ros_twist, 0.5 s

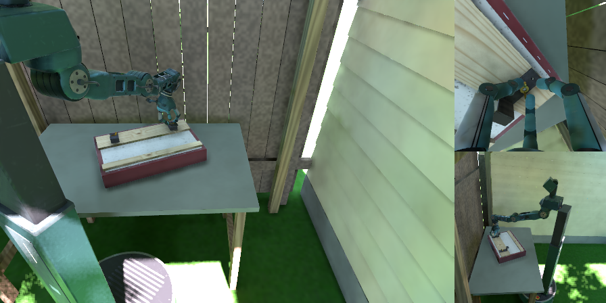R 639 120 113, 25 4 -97, 93 -27 23, 26, tips 0 -22 153, 18 11 152, -18 11 152. Base. Camera -319 -678 819, 73 35 -59, 46 -89 5

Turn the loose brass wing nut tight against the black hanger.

twist: {linear: {x: 0.007, y: -0.020, z: -0.003}, angular: {x: 0.21, y: 0.42, z: -2.00}}
gripper: {position: 0.027}
thumb: {thumb_x: 0.000, thumb_y: 0.000, thumb_z: 0.000}
index: {index_x: 0.000, index_y: 0.000, index_z: 0.000}
middle: {middle_x: 0.000, middle_y: 0.000, middle_z: 0.000}
cmd_vel: {linear: {x: 0.000, y: 0.000}, angular: {z: 0.000}}
